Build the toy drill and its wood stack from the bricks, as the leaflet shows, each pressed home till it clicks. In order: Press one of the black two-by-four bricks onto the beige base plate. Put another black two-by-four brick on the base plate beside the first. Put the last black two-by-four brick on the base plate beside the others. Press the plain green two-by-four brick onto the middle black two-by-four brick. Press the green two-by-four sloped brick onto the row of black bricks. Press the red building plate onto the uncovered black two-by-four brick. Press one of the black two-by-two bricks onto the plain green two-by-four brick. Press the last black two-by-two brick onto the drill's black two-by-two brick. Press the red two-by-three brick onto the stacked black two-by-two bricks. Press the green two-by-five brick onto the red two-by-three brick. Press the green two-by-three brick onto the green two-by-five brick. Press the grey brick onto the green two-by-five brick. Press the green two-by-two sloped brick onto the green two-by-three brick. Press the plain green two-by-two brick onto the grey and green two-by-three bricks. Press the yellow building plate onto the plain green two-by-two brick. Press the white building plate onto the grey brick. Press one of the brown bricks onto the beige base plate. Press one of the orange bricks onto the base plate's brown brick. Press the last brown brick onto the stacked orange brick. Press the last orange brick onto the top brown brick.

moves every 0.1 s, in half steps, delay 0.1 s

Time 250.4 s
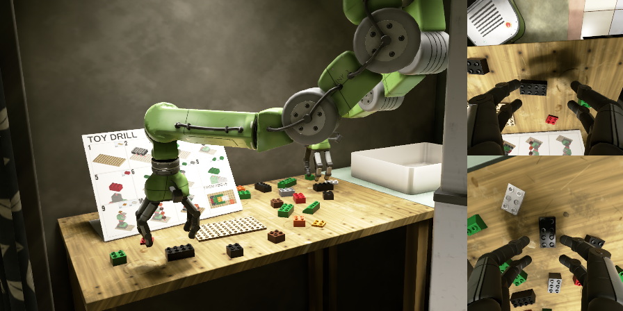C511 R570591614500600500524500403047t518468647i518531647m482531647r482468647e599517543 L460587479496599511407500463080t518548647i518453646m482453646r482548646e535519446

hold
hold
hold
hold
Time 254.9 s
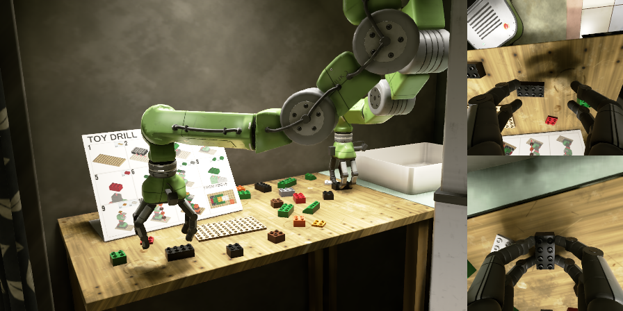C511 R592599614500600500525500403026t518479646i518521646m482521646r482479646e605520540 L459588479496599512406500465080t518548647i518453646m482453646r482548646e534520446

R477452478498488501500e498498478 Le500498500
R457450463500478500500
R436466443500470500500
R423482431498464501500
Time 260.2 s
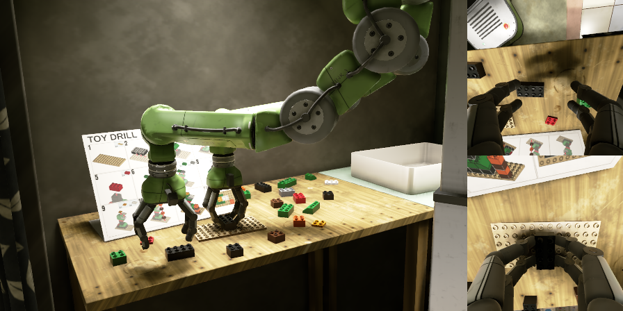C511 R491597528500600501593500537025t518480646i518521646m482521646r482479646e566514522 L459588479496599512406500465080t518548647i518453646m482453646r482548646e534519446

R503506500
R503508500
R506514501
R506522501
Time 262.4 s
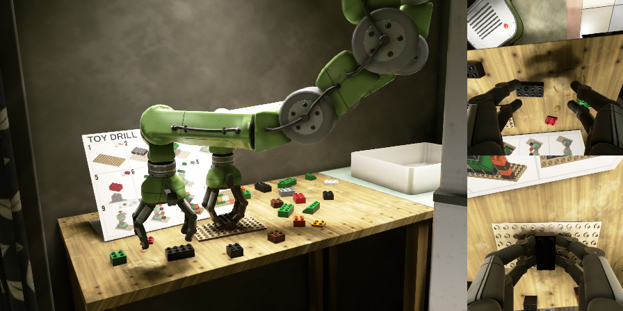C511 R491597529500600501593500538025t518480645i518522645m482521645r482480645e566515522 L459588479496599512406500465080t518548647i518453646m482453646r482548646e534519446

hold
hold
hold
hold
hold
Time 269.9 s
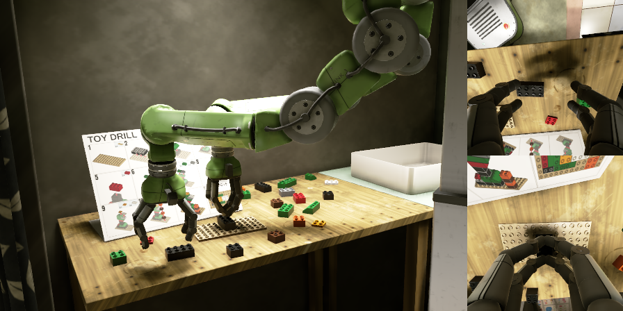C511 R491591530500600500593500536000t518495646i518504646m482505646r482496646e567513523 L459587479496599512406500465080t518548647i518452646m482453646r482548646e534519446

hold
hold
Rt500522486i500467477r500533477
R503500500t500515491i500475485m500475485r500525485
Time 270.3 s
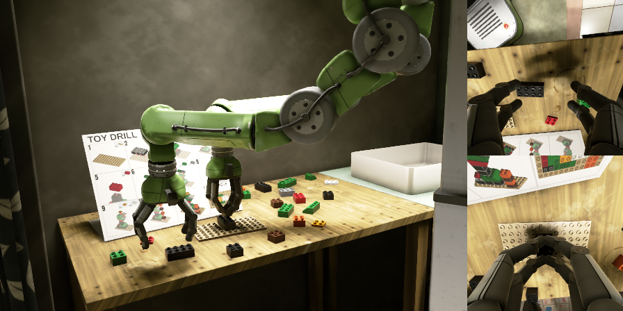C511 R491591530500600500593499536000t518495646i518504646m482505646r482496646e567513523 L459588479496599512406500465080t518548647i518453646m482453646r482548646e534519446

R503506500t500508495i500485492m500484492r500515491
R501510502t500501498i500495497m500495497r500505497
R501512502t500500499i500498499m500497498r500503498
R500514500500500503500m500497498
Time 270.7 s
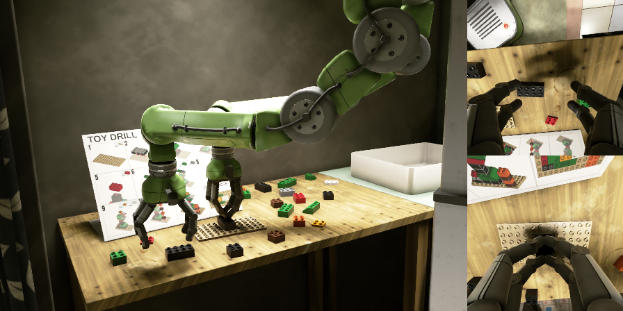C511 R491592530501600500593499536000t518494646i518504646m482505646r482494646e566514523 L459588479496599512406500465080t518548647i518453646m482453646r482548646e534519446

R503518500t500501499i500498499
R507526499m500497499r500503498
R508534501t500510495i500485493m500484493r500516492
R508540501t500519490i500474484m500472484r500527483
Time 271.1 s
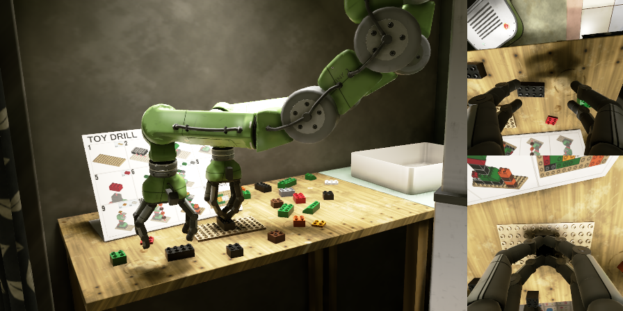C511 R491593530499600500593501536000t518492645i518505645m482506645r482494646e566514523 L459587478495599512406500465080t518548647i518453646m482453646r482548646e534519446

R510542500t500523488i500469479m500467480r500532479
R514542501
Ri500468479r500531480
R514532501t500497503i500501502m500501503r500499503
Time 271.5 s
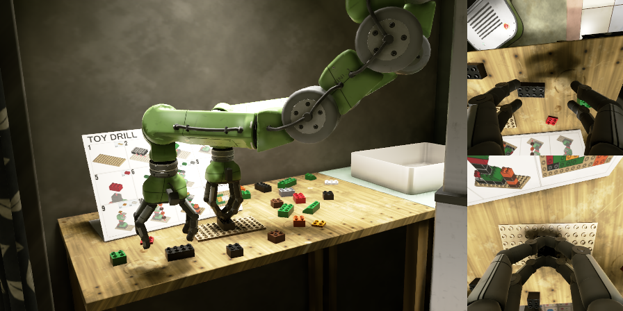C511 R490594530497600500593502536000t518495643i518504645m482505644r482496644e566514523 L459587478495599512406500465080t518548647i518453646m482453646r482548646e534519446

R513514503
R510502502t500498502i500500501m500500502
R508494501t500502501m500499502
R506490501t500504500i500499500m500498501r500502500
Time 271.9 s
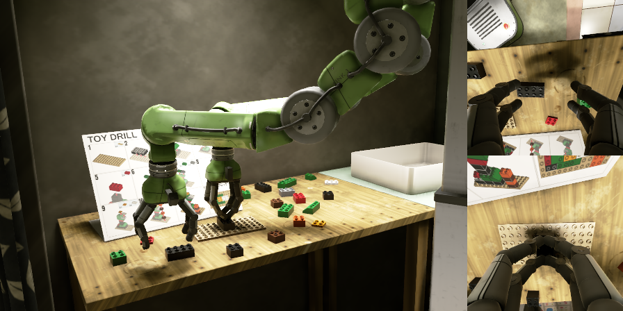C511 R490593530499600500593501536000t518492646i518505646m482506646r482494647e566514523 L459588478496599512406500465080t518548647i518453646m482453646r482548646e534519446

R504486499t500506497i500490496m500491496r500511495
R504488499t500515492i500475487m500476487r500525486
Rt500523486i500465476m500466477r500535476
Rt500524486i500466476m500466477r500535476
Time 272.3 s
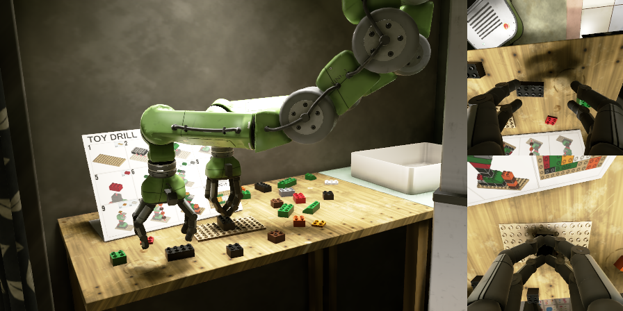C511 R491591530499600500593501536000t518494646i518505647m482506647r482495647e567514523 L459588479496599512406500465080t518548647i518453646m482453646r482548646e534519446

Rt500523486
hold
Rt500517491i500474484m500474484r500526484
R504498499t500509495i500484491m500484491r500517491
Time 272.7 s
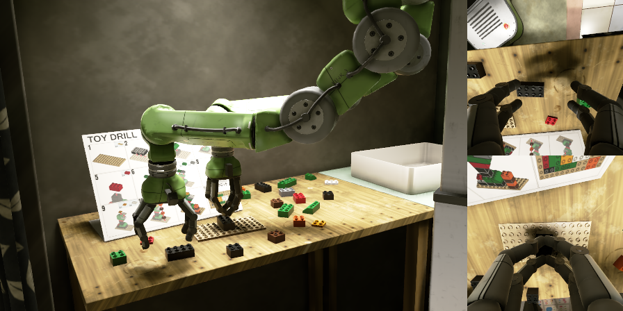C511 R491591530500600500593500536000t518495646i518504646m482505646r482496646e567514523 L459588479496599512406500465080t518548647i518453646m482453646r482548646e534519446

Rt500502498i500494496m500494496r500506496
Rt500500499i500497498m500497498r500503498
R503502500m500497498
R500508500t500501499i500497499m500497498
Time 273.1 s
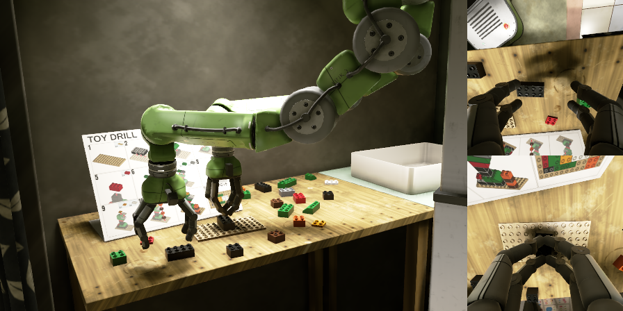C511 R491591530499600500593500536000t518493646i518505646m482506646r482495646e567514523 L459588479496599512406500465080t518548647i518453646m482453646r482548646e534519446

R500512500499498498500r500504498
R502512499
R502512499
R504518499
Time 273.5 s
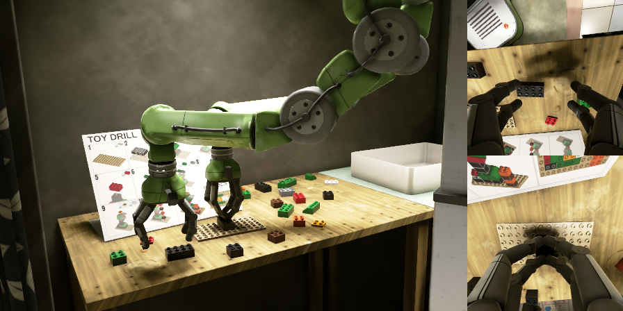C511 R491593530500600499593500537000t518492646i518505646m482507646r482494646e566514523 L459588479496599512406500465080t518548647i518453646m482453646r482548646e534519446

R507526499t500510496i500485492m500484493r500516492
R508534501t500519490i500473483m500472484r500527483
R511538501t500522488i500468478m500467480r500532478
R514540501r500531479
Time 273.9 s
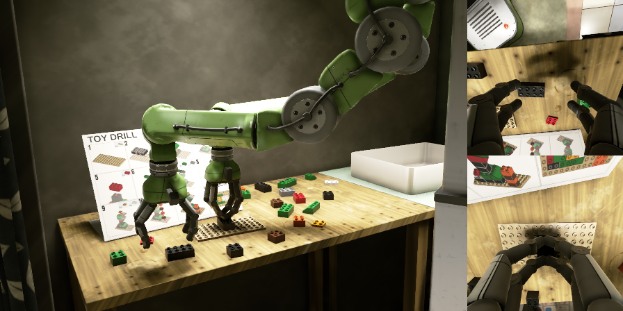C511 R490593530499600500593501537000t518493644i518504646m482507644r482496645e565514523 L459587478495599512406500465080t518548647i518453646m482453646r482548646e534519446

R514542501r500531480
Rt500521489i500467478
R514532501t501517492i500470482m500471485r500527484
R513514503t501514495i500475487m500476490r500522489
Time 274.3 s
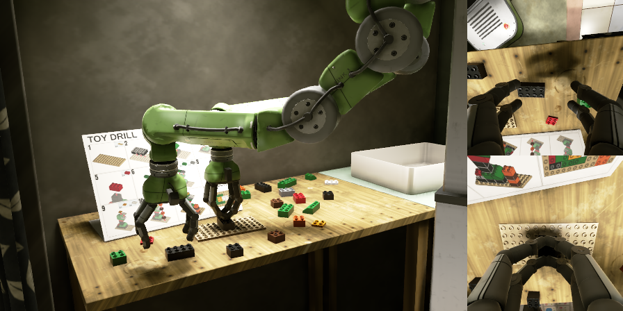C511 R490594529498600500593502537000t518495643i518504646m482506644r482497644e565514523 L459587478495599512406500465080t518548647i518453646m482453646r482548646e534519446

R511502501t500498503i500500501m500500503r500499503
R510492502t500500502m500498502
R508488501t500501500i500495498m500497499r500503499
R506488501t500512494i500481490m500482491r500519490
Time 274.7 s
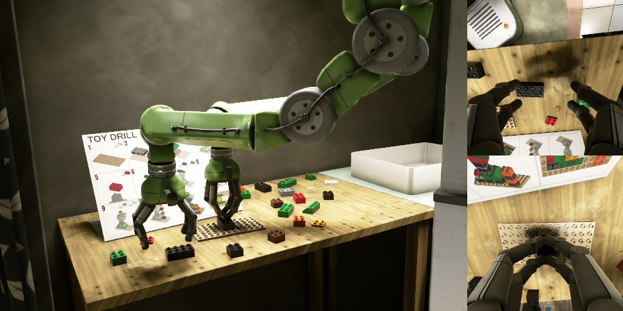C511 R490592530500600499593500537000t518493647i518506647m482507647r482494647e566514523 L458588479496599512406500465080t518548647i518453646m482453646r482548646e534519446

R504488499t500521488i500469480m500470481r500531480
Rt500524486i500465476m500466477r500535476
R502498499i500466476
hold
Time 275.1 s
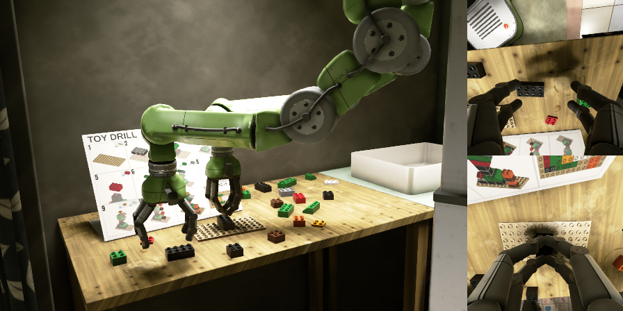C511 R491591530500600500593500537000t518495646i518504647m482505646r482496646e566514523 L459587479496599512406500465080t518548647i518453646m482453646r482548646e534519446

hold
Rt500516491i500474484m500475485r500526484
Rt500509495i500483491m500484492r500517491
Rt500505496i500488493m500488493r500512493
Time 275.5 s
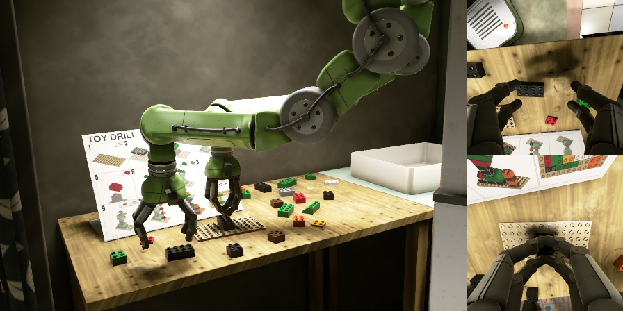C511 R491591530500600500593500537000t518495646i518505647m482505646r482496647e566513523 L459588479496599512406500465080t518548647i518453646m482453646r482548646e534519446

Rt500491499i500505498m500505498r500495498
R502500499501502502500t500477500i500524500m500523500r500476500
R503502497501504502500t500478501i500531501m500529501r500470501
R503502497500504500500t500481501i500525501m500523501r500476501
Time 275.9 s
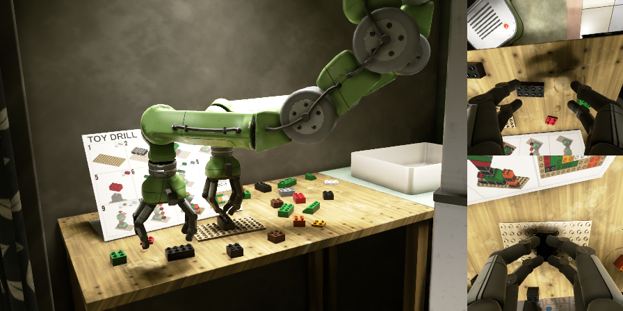C511 R491591529500600500593500536021t518479646i518516646m482517646r482484646e566514523 L459588479496599512406500465080t518548647i518453646m482453646r482548646e534519446

R503500497500504500500i500512500
R502500496500504500500t500496500m500503500r500497500
R503500495500504500500
R503500495500504500500i500499500
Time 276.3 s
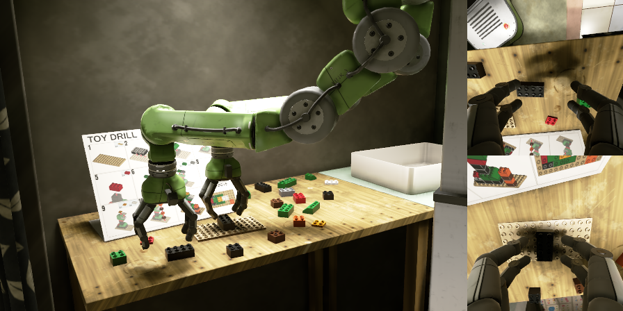C511 R491591529500600500594500533051t518466646i518534647m482534646r482466647e567514522 L459588479496599512406500465080t518548647i518452646m482453646r482548646e534519446

R503500497500504500500t500501500m500499500r500501500
R503500497500504500500
R503500497
R503504497i500499500m500499500r500501500
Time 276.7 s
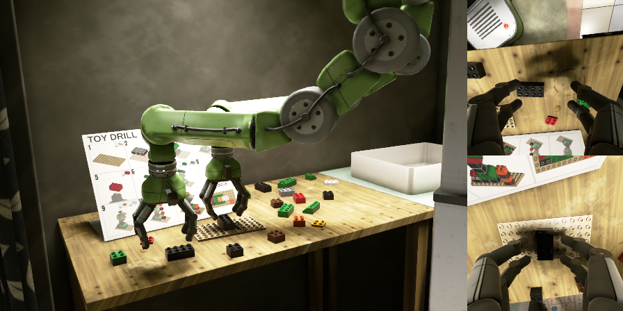C511 R491592528500600500595500531050t518467646i518533647m482533646r482467647e567514522 L459588479496599512406500465080t518548647i518453646m482453646r482548646e534519446

R503510500
R503516500
R503520500
R503518500
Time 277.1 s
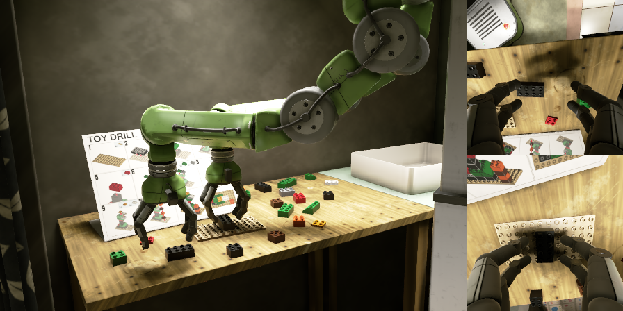C511 R491594528500600500595500530049t518467646i518532647m482533646r482467647e566514522 L459588479496599512406500465080t518548647i518453646m482453646r482548646e534519446

R503512500
hold
R503500500
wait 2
Rt500505501i500494500m500495500r500506500
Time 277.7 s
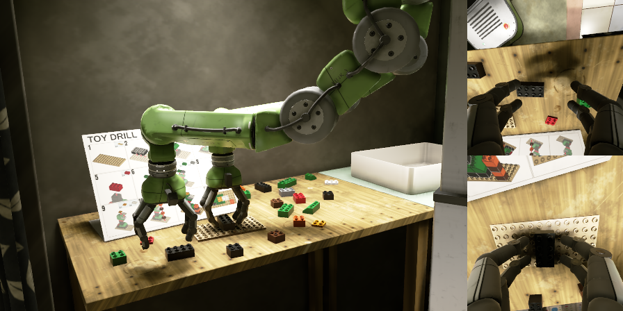C511 R491597528500600500595500530049t518467646i518532647m482533646r482467647e566515522 L459588479496599512406500465080t518548647i518452646m482453646r482548646e534519446

Rt500510501i500489500m500489500r500512500
Rt500512500i500488500m500488500r500512500
Rt500503500i500498500m500498500r500502500
Rt500508498i500489497m500489497r500511497
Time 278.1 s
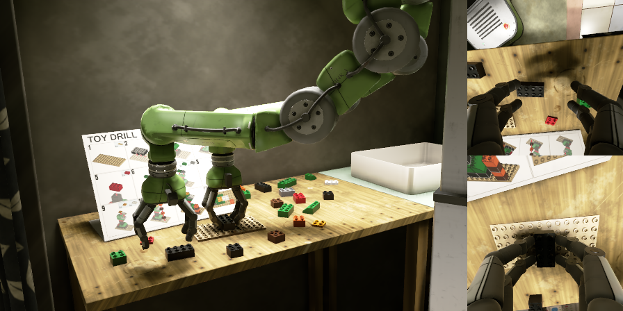C511 R491597528500600500595500530031t518476647i518524647m482524647r482477647e566515522 L459588479496599512406500465080t518548647i518453646m482453646r482548646e534519446

Rt500516494i500476491m500477491r500524491
Rt500525489i500465483m500466484r500535483
Rm500467484r500534483
hold
R500494500
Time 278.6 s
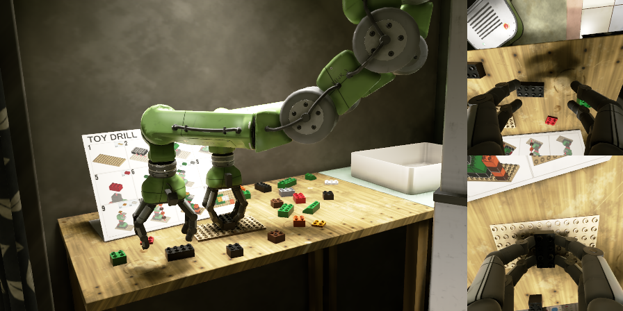C511 R491597528500600500595500530025t518479646i518521646m482521646r482480646e566515522 L459588479496599512406500465080t518548647i518453646m482453646r482548646e534519446

R503492500501498502500
R504492502501494502500
R506494501500492500500
R504494502499490498500
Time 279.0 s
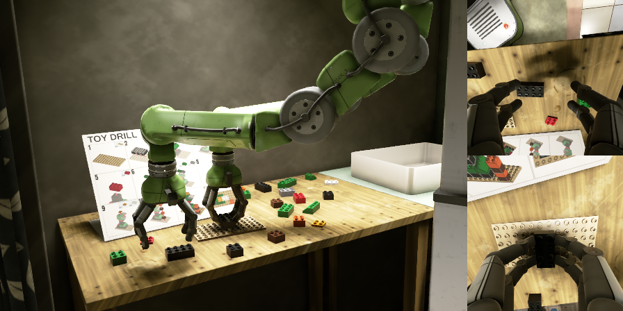C511 R491596528500600501595500532025t518479646i518521646m482521646r482480646e566515522 L459588479496599512406500465080t518548647i518453646m482453646r482548646e534519446

R507498502499492498500
R504498502500496500500
hold
hold
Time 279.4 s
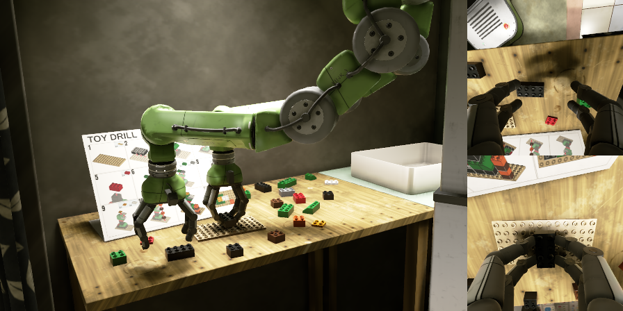C511 R492595528500600500593500537025t518479646i518521646m482521646r482480646e566515522 L459588479496599512406500465080t518548647i518453646m482453646r482548646e534519446

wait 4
R503500500
R502502499500502500500
R502504499
R503504500501502502500
